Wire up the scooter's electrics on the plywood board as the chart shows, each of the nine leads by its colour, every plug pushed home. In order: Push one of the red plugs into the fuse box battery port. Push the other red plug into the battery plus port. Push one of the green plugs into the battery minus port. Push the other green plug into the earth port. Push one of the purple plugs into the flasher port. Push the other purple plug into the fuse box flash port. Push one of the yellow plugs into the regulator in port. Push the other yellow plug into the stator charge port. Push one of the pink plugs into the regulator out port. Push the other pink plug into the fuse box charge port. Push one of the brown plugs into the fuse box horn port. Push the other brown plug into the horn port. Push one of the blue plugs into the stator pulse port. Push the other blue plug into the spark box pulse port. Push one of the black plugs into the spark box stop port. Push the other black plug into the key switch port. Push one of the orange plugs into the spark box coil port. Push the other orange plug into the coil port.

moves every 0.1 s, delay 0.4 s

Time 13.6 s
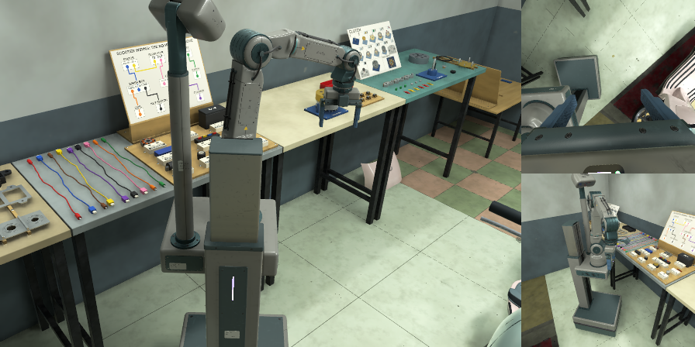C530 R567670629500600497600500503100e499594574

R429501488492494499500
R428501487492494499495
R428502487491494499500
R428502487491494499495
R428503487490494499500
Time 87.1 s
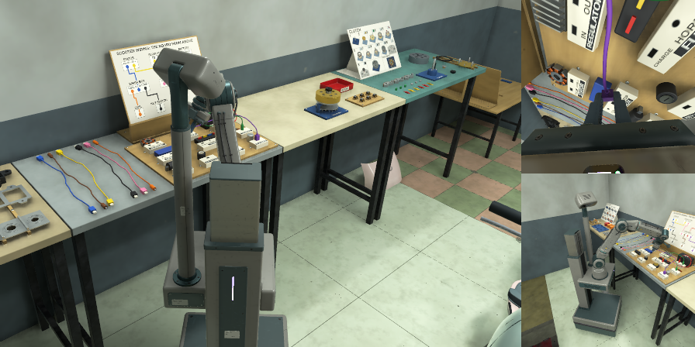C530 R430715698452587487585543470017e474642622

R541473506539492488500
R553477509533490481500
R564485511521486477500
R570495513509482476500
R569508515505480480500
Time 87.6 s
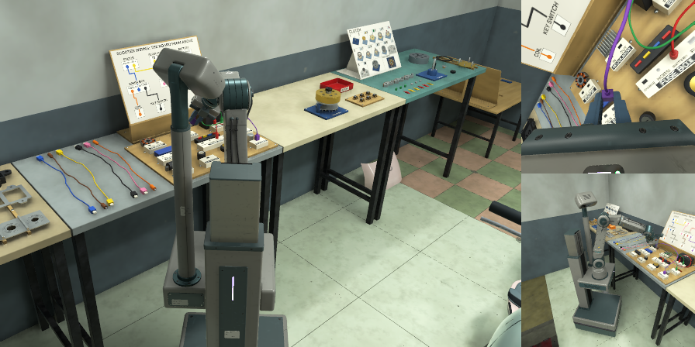C530 R443700700450576543587547517017e486631592

R561520515507480487500
R541533514510482494500
R519543514511485498500
R496548520510489499500
R482545526508493500500
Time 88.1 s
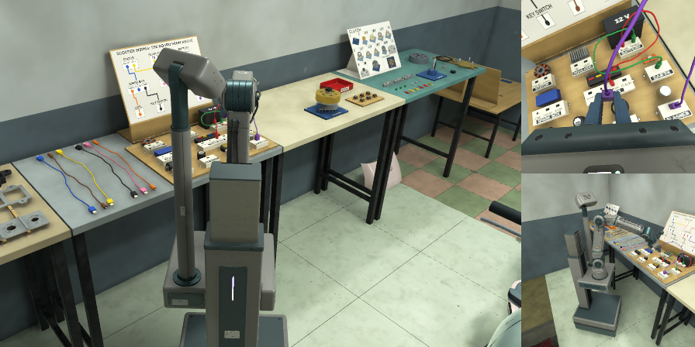C530 R475699708461578549585510552017e489631594

R475533530504496500500e492512537
R475518528
R480506521
R487502513
R495500506
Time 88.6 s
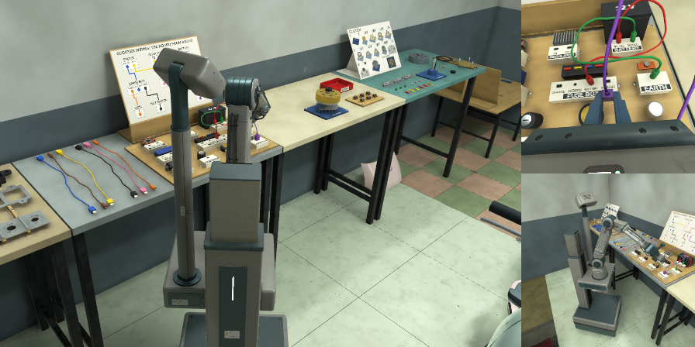C530 R474720719452571552574501567017e488636612

R498500502
hold
hold
hold
hold
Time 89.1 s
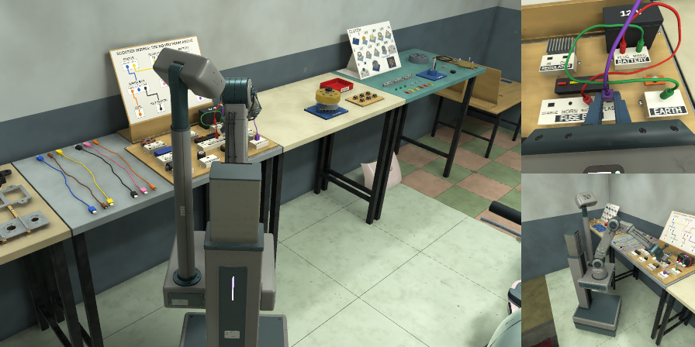C530 R468722725452571552574500567017e486638618

R501501500
R501502500501501499500
R501504500
R500505500
R501506501
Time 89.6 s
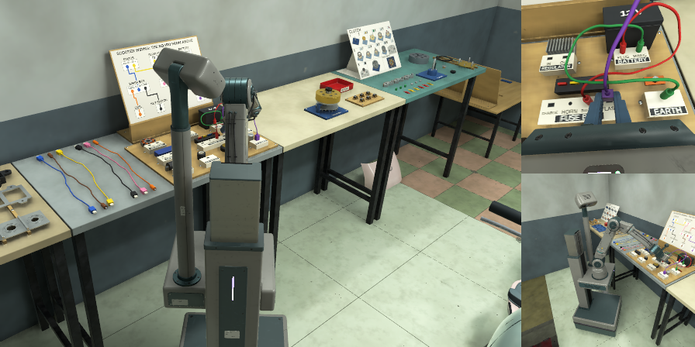C530 R468722725452571552574500567017e486639618

R500505500
R500504500
R500505500
hold
hold
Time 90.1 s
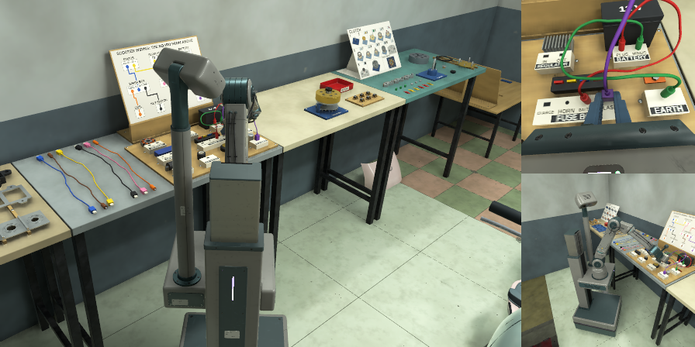C530 R469725725453571553575499567017e486639618

hold
R500506500
R500508500
R500510500
R500511500
